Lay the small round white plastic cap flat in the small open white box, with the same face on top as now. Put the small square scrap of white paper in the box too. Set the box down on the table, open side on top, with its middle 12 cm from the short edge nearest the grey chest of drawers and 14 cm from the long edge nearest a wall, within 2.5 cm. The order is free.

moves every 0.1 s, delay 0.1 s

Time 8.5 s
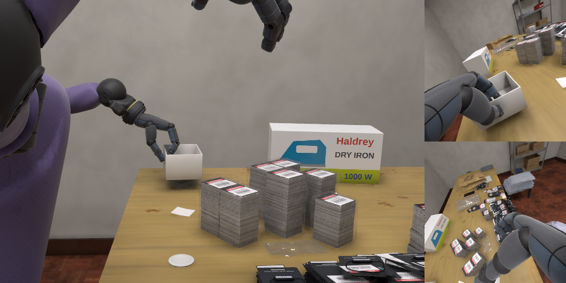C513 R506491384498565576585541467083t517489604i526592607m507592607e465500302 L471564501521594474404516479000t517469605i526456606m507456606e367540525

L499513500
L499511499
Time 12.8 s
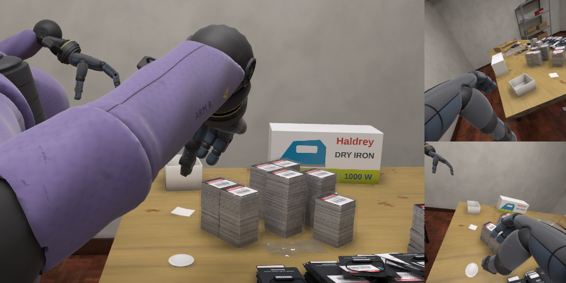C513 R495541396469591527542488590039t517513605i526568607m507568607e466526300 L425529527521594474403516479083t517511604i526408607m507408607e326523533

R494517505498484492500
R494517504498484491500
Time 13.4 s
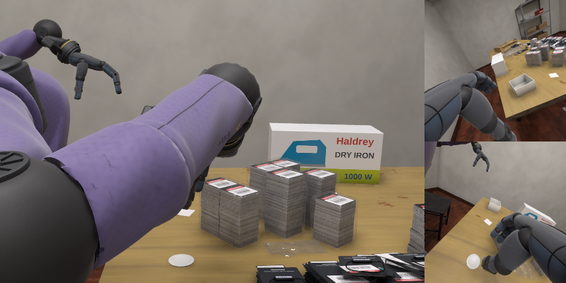C513 R492552399478597514507488599039t517513605i526568607m507568607e471526303 L425528527521594474403516479083t517511604i526408607m507408607e326523533

R494517504498484492500
R494517504498484492500
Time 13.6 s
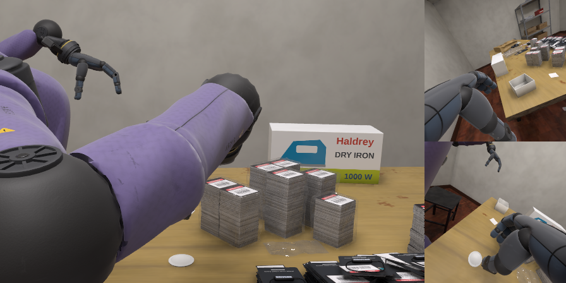C513 R491556400483598510494489599039t517513605i526568607m507568607e474525305 L425529527521594474403516479083t517511604i526408607m507408607e326523533

R494518504498484492500
R494518505498484493500
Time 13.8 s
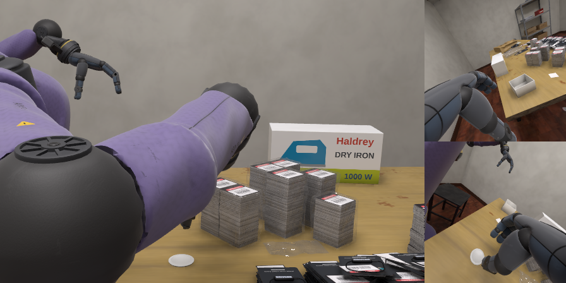C513 R490560401488599506481492598039t517513605i526568607m507568607e477524306 L425528527521594474403516479083t517511604i526408607m507408607e326523533

R494517504498484493500
R494515503498485493500
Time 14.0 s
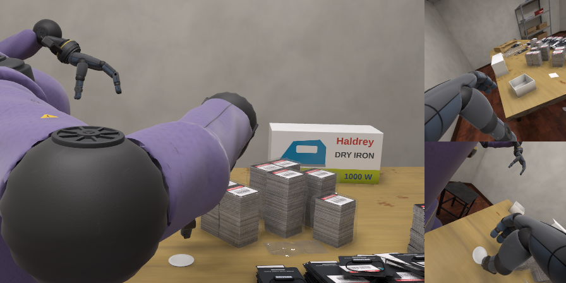C513 R489565402492600503469495595039t517513605i526568607m507568607e481523308 L425528527521594474403516479083t517511604i526408607m507408607e326523533

R495513503499488494500
R496509502499492496500
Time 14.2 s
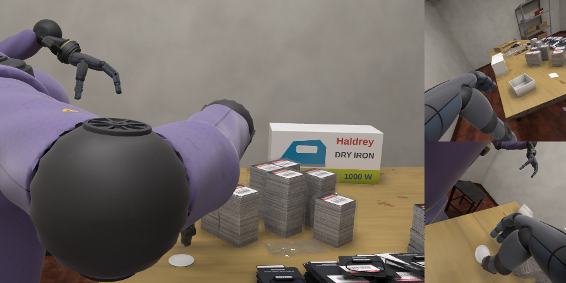C513 R488568403497600501458498591039t517513605i526568607m507568607e484522311 L425528527521594474403516479083t517511604i526408607m507408607e326523533

R498504501499494498500
R498501500
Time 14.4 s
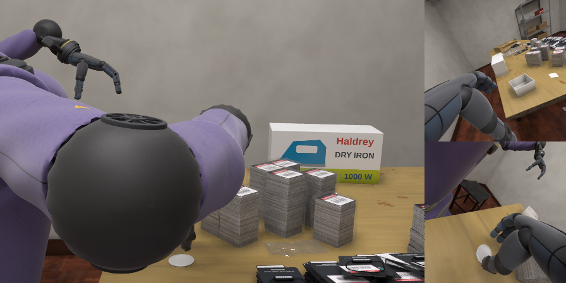C513 R488570403500600500452500588039t517513605i526568607m507568607e486521313 L425528527521594474403516479083t517511604i526408607m507408607e326523533

hold
hold
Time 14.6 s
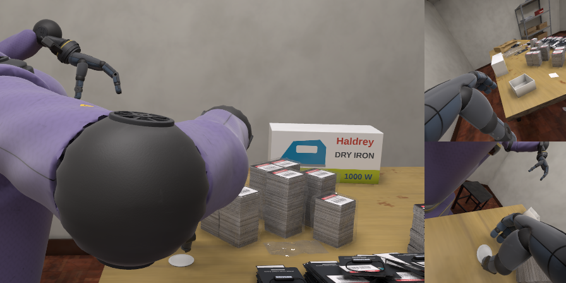C513 R488571403500600500451500587039t517513605i526568607m507568607e486521313 L425528527521594474403516479083t517511604i526408607m507408607e326523533

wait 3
R499498499
hold
hold
R499498500
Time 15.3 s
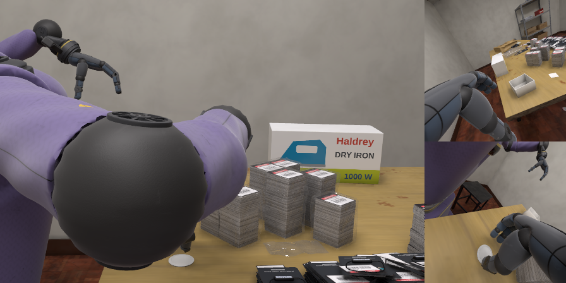C513 R487570403500600500452500588039t517513605i526568607m507568607e486521313 L425528527521594474403516479083t517511604i526408607m507408607e326523533

hold
R499499500500500499500
R501504501
R502510502
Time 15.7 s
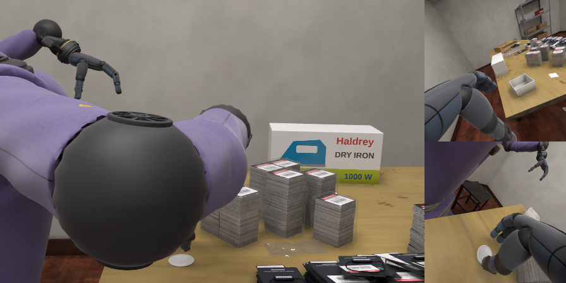C513 R487570404500600500452500588039t517513605i526568607m507568607e487521313 L425528527521594474403516479083t517511604i526408607m507408607e326523533

R503515502
R502516502t500505500i500495500m500495500
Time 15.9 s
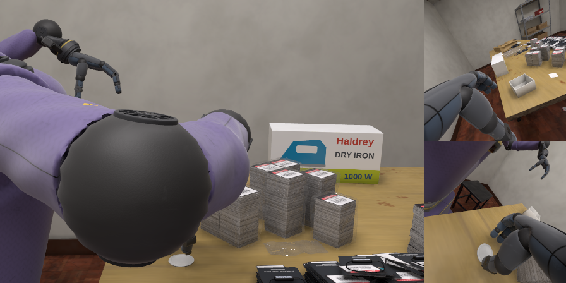C513 R488573404500600500452500588039t517513605i526568607m507568607e487521313 L425528527521594474403516479083t517511604i526408607m507408607e326523533

R501513501
R500507500500500499500i500495500m500495500
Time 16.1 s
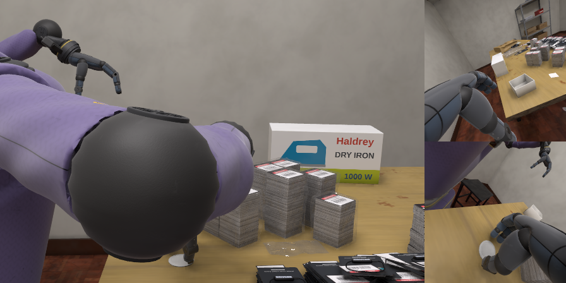C513 R489577405500600500452500588036t517515605i526566607m507566607e489521315 L425528527521594474403516479083t517511604i526408607m507408607e326523533

R499503500t500504500i500495500m500495500
Rt500504500i500495500m500495500
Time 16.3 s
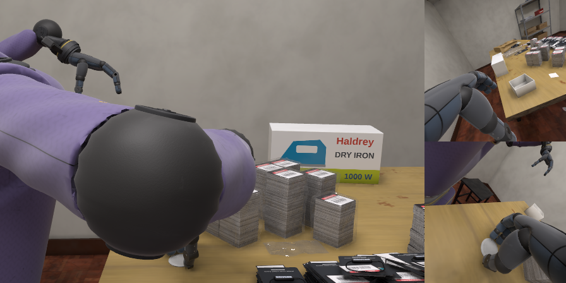C513 R489578405501600500452501588031t517516605i526563607m507563607e489520315 L425528527521594474403516479083t517511604i526408607m507408607e326523533

Ri500495500m500495500
Rt500505500i500495500m500495500
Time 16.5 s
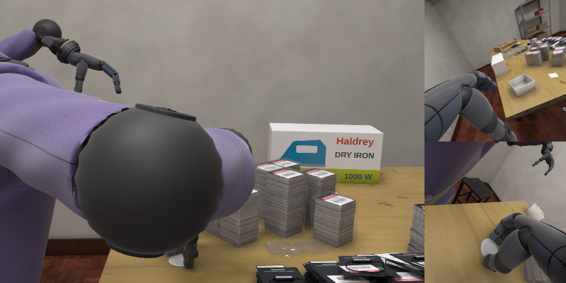C513 R489578405501600500452501588029t517516606i526561607m507561607e489520315 L425528527521594474403516479083t517511604i526408607m507408607e326523533

Rt500506500i500495500m500495500
Ri500495500m500495500
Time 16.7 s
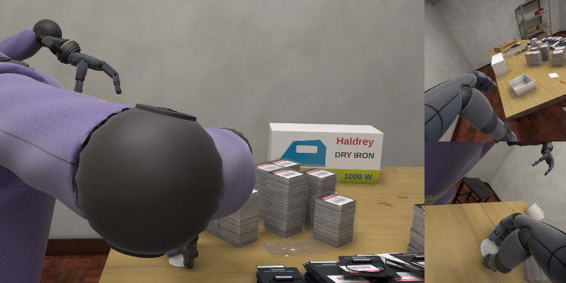C513 R489578405501600499452501588026t517516606i526558607m507558607e489520315 L425528527521594474403516479083t517511604i526408607m507408607e326523533

Rt500507500i500495500m500495500
Rt500508500i500501500m500495500
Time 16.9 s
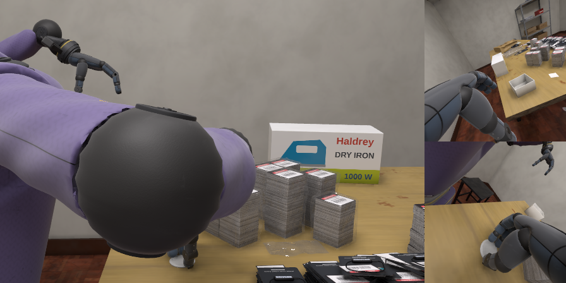C513 R489578405501600499452501588022t517517606i526555607m507555607e489520315 L425528527521594474403516479083t517511604i526408607m507408607e326523533

Rt500509499m500495500
R499502499t499510499m500494500
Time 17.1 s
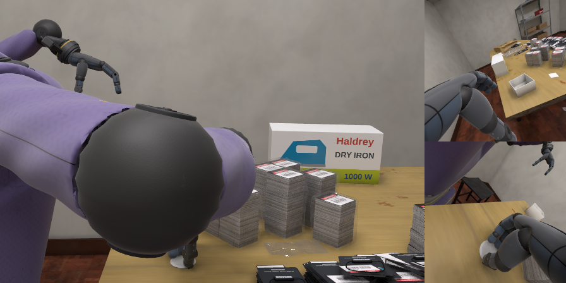C513 R489578405502600499452502588020t517518607i526553607m507553607e489520315 L425528527521594474403516479083t517511604i526408607m507408607e326523533

Rt499511499
Rt500505499
hold
R499501500i500502499
R499498500m500496499
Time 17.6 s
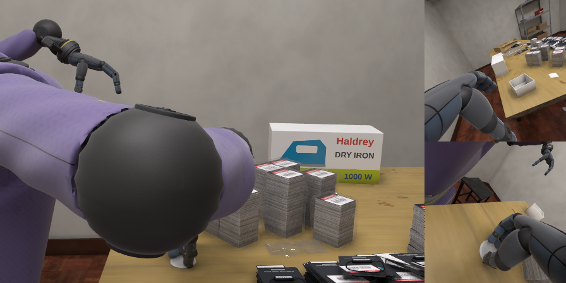C513 R489578405501600499452501588020t517518606i526553607m507553607e489520315 L425528527521594474403516479083t517511604i526408607m507408607e326523533

R498494501t500510498i500496498m500497499
R496489504t500513497i500493497m500496498
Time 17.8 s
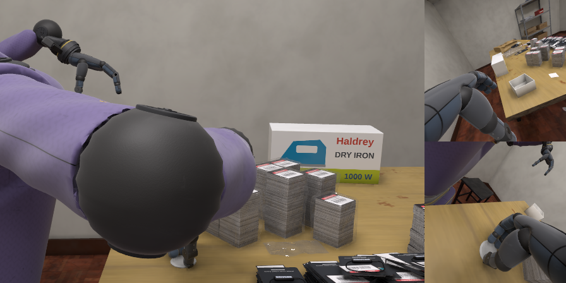C513 R489578405501600499452501588020t517519606i526554607m507554607e489520315 L425529527521594474403516479083t517511604i526408607m507408607e326523533

R493484512500501500500t501515497i500492497m500495498
R491481522500503500500
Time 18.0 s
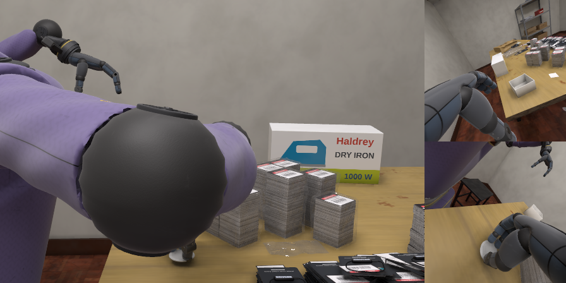C513 R488575406501600500452501588019t516519606i526554607m507554607e489520315 L425528527521594474403516479083t517511604i526408607m507408607e326523533

R487480533500504500500
R485481541500504500500
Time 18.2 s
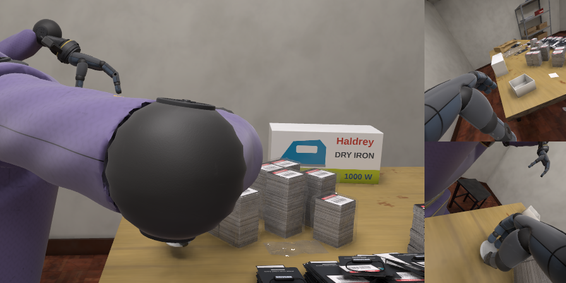C513 R486571412501600499454501589019t516519606i526554607m507554607e493519319 L425528527521594474403516479083t517511604i526408607m507408607e326523533

R484483546500505500500 L499499500
R485484548500505500500e530485553
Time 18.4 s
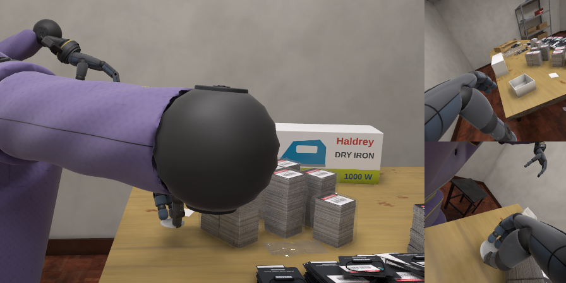C513 R483567422501600499457501590019t516519606i526554607m507554607e499518327 L425528527521594474403516479083t517511604i526408607m507408607e326523533

R487486548501505501500e524482556
R489488550501506500500
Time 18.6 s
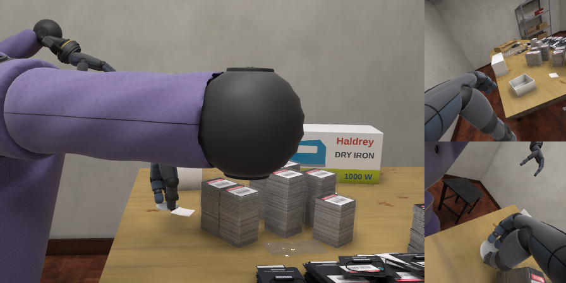C513 R480564433501600499461501592019t516519606i526554607m507554607e506515338 L425528527521594474403516479083t517511604i526408607m507408607e326523533

R490491551500506500500
R492492551500505500500
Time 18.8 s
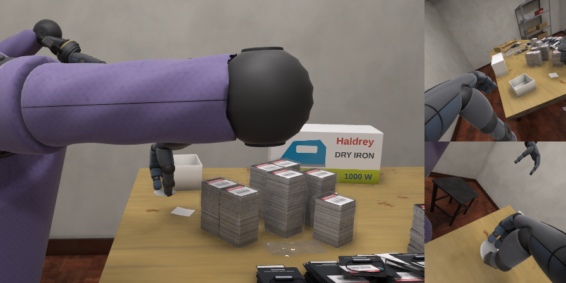C513 R478562445501600500465501594019t516519606i526554607m507554607e510511351 L425529527521594474403516479083t517511604i526408607m507408607e326523533

R494493551501505500500
R496494552501506500500
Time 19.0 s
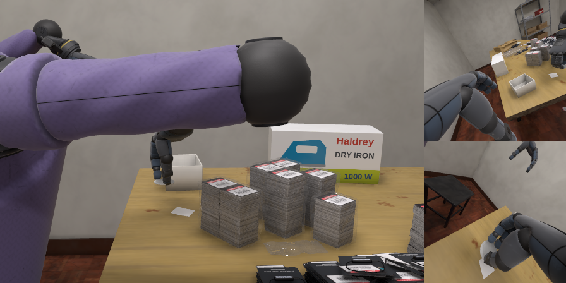C513 R476561457501600499468501595019t516519606i526554607m507554607e513508364 L425528527521594474403516479083t517511604i526408607m507408607e326523533

R498495552501506500500e496492552
R500495552500506500500
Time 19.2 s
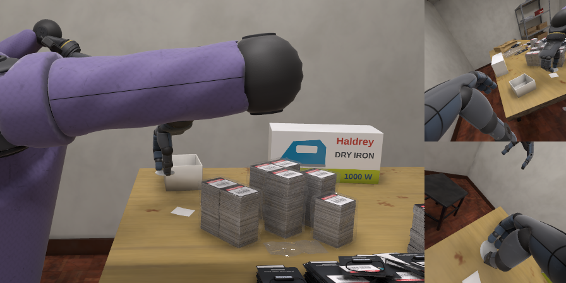C513 R476560468500600500473500596019t516519606i526554607m507554607e513507376 L425528527521594474403516479083t517511604i526408607m507408607e326523533

R503495552500506500500
R504496551501505500500
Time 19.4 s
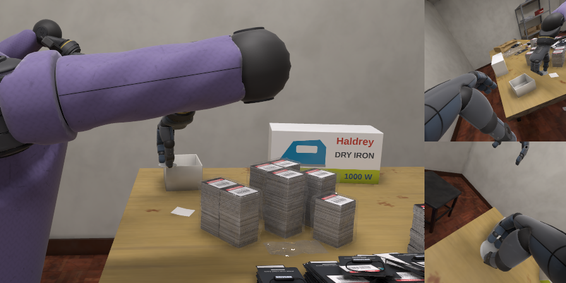C513 R476559480500600499477501597019t516519606i526554607m507554607e511505387 L425528527521594474403516479083t517511604i526408607m507408607e326523533

R505497546501504499500
R505497538501504499500
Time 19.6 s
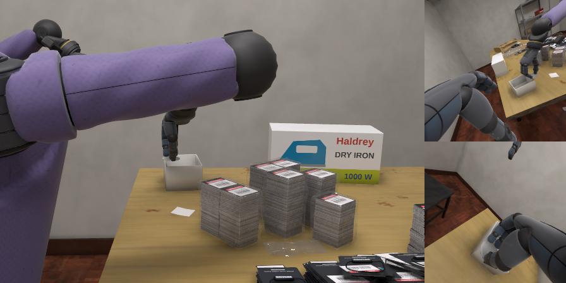C513 R477558494500600499481501598019t516519606i526554607m507554607e507506401 L425528527521594474403516479083t517511604i526408607m507408607e326523533

R504497527501503500500e489501524
R503498516501502500500
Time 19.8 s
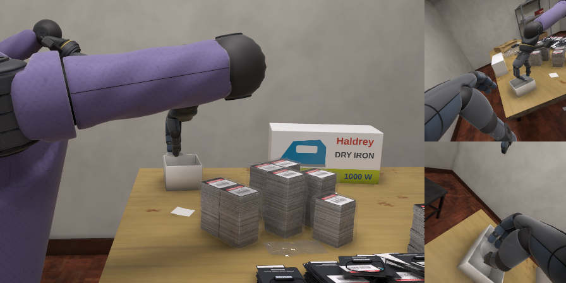C513 R478558501500600500484500599019t516519606i526554607m507554607e505506407 L425528527521594474403516479083t517511604i526408607m507408607e326523533

R501498507
R500499501
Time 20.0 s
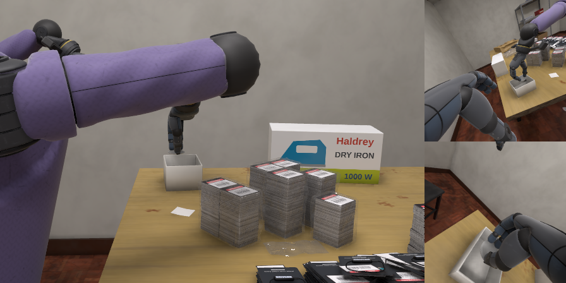C513 R478558503500600500484500599019t516519606i526554607m507554607e504505408 L425528527521594474404516479083t517511604i526408607m507408607e326523533

hold
hold
hold
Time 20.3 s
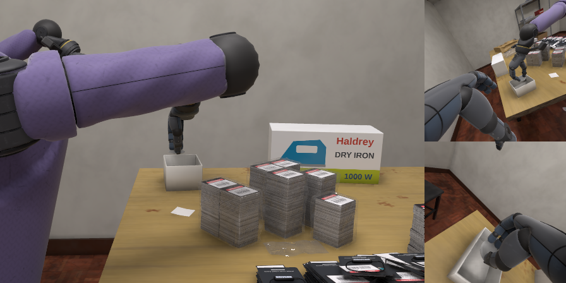C513 R479558503500600500484500599019t516519606i526554607m507554607e504506408 L425528527521594474404516479083t517511604i526408607m507408607e326523533

hold
hold
R500499498
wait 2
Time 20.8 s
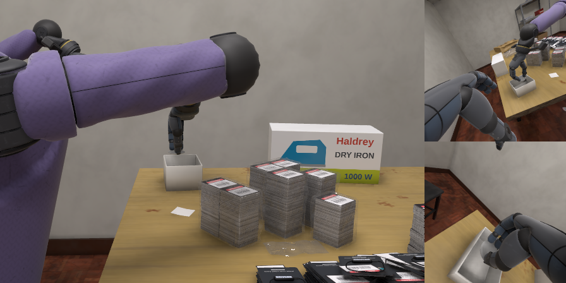C513 R479558503500600500484500599019t516519606i526554607m507554607e504506408 L425528527521594474404516479083t517511604i526408607m507408607e326523533

hold
R501505499
R501514499500499500500
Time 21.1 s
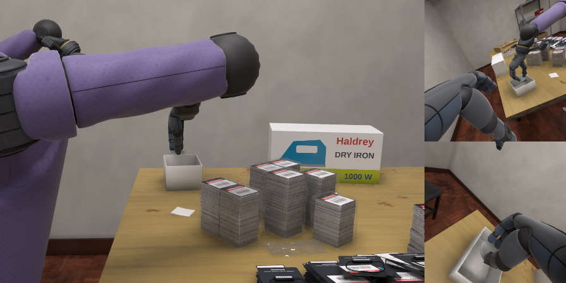C513 R479558503500600500484500599019t516519606i526554607m507554607e504506408 L425528527521594474403516479083t517511604i526408607m507408607e326523533

R501524499
R501529499500499500500
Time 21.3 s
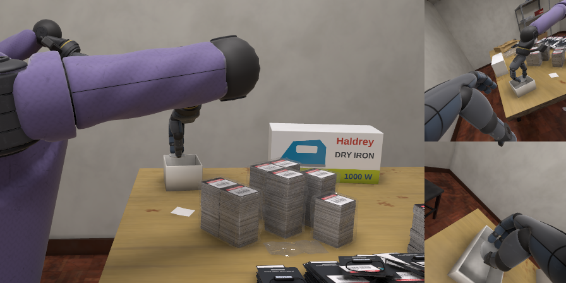C513 R479561503500600500484500599019t516519606i526554607m507554607e504508408 L425528527521594474404516479083t517511604i526408607m507408607e326523533

R500529499
R500525499e498513505
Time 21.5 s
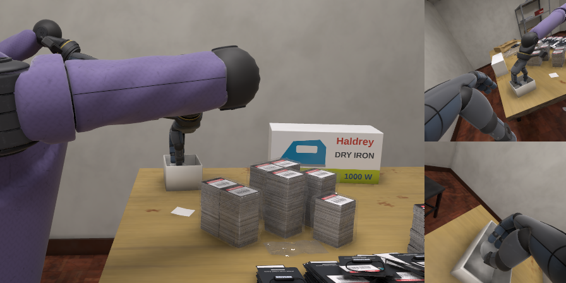C513 R479568503500600500483500599019t516519606i526554607m507554607e504511409 L425528527521594474403516479083t517511604i526408607m507408607e326523533

R500517498
R499509498t502514497
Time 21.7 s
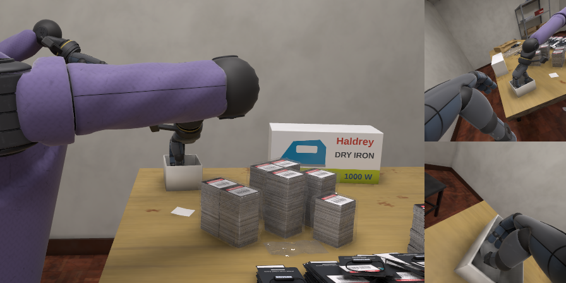C513 R480574503500600500483500599019t516519606i526554607m507554607e504514409 L425528527521594474403516479083t517511604i526408607m507408607e326523533

R499504499t501510498i500496498m500498499
Rt501504499i500503499m500504499
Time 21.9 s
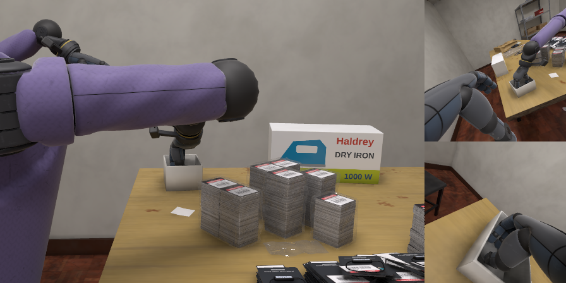C513 R480576502500600500483500599019t516519606i526554607m507554607e504515409 L425528527521594474403516479083t517511604i526408607m507408607e326523533

Rt501499499i500508499m500508499
Rt501498500i500508500m500508500
